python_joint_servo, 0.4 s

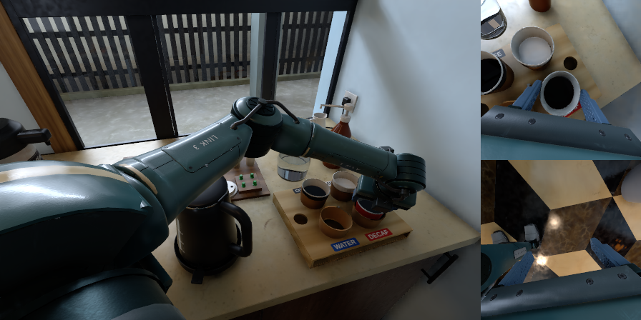R joints 3 36 -88 48 -160 13 -112, 91 -360 488, 0 -1 -100, 2 -100 1, 110. L joints 88 14 -107 68 -117 66 84, 641 99 967, 48 16 -86, 32 -95 1, 74. Torso joints 478. Base. Head 44 37. Camera 92 61 1421, 58 56 -60, 69 -72 0
right.servo_j([0.057, 0.637, -1.532, 0.839, -2.794, 0.232, -1.961])
right.gripper.move(0.110)
left.servo_j([1.527, 0.244, -1.868, 1.188, -2.046, 1.154, 1.470])
left.gripper.move(0.074)
torso.move(0.478)
base.move(0.000, 0.000, 0.000)
head.move(0.768, 0.639)

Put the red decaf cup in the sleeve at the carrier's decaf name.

left.servo_j([1.509, 0.237, -1.873, 1.172, -2.057, 1.139, 1.474])
left.gripper.move(0.088)
base.move(0.000, 0.000, -0.001)
